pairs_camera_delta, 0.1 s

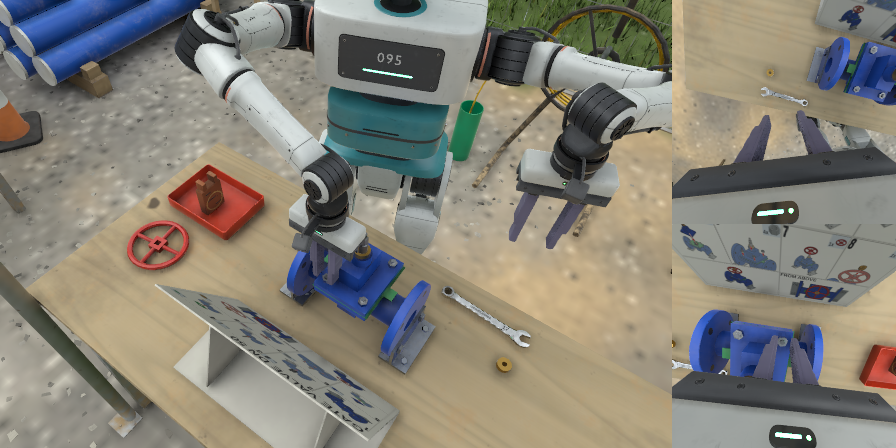R -20 93 935, -3 63 78, -82 -46 34, 23. L 334 20 825, -3 62 78, -97 -20 13, 50. Base. Camera 962, 3 -63 -78

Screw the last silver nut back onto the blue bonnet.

R: position x=+0 y=+0 z=+0 rotation rx=+0.7 ry=-18.5 rz=-23.0 | L: position x=+0 y=+0 z=+0 | base forward=+0 left=+0 turn_left=+0.0
